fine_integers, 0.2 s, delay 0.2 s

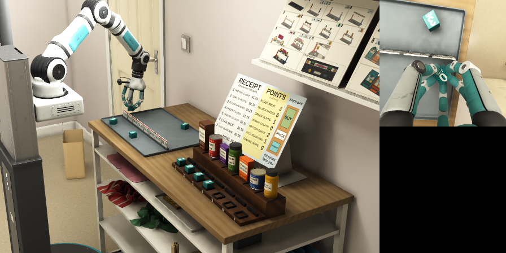R 542 259 72, -23 1 -97, 72 67 -16, 29, tips 0 -23 147, 22 -7 146, 11 19 146, -12 19 146, -20 -6 146. Base. Camera -545 -2239 1003, 46 81 -36, 87 -50 0
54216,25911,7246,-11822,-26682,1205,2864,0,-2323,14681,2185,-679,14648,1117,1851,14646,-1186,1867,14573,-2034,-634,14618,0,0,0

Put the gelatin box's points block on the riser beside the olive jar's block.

53159,16827,13451,-13146,-26038,1011,1386,0,-1420,14286,983,-478,14148,915,752,14146,-991,1067,14277,-1034,-433,14117,-5,-1,4
